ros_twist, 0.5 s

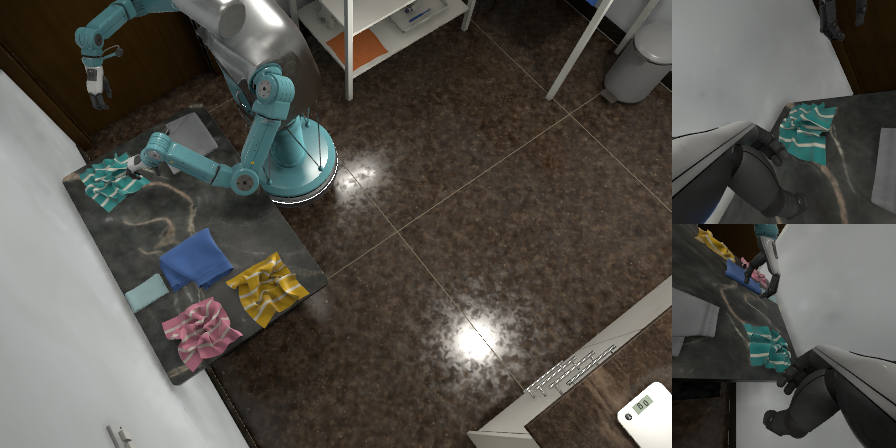R 550 -244 895, 7 1 -100, 69 72 6, 35, tips 15 22 124, 21 72 125, 4 71 125. L 572 101 876, 1 -1 -100, -84 54 -1, 51, tips 15 -14 124, 21 -78 125, 4 -80 126. Base. Camera 483 1157 2409, -20 -31 -93, -81 59 -3

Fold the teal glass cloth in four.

right_twist: {linear: {x: 0.067, y: 0.168, z: -0.067}, angular: {x: -0.01, y: 0.08, z: 0.41}}
right_gripper: {position: 0.016}
right_thumb: {thumb_x: 0.001, thumb_y: 0.014, thumb_z: -0.003}
right_index: {index_x: 0.000, index_y: -0.010, index_z: -0.002}
right_middle: {middle_x: 0.000, middle_y: -0.007, middle_z: -0.002}
left_twist: {linear: {x: 0.042, y: -0.054, z: -0.053}, angular: {x: -0.01, y: -0.02, z: 0.14}}
left_gripper: {position: 0.031}
left_thumb: {thumb_x: 0.000, thumb_y: -0.013, thumb_z: 0.000}
left_index: {index_x: 0.000, index_y: 0.010, index_z: 0.000}
left_middle: {middle_x: 0.000, middle_y: 0.013, middle_z: 0.000}
cmd_vel: {linear: {x: 0.000, y: -0.001}, angular: {z: 0.000}}
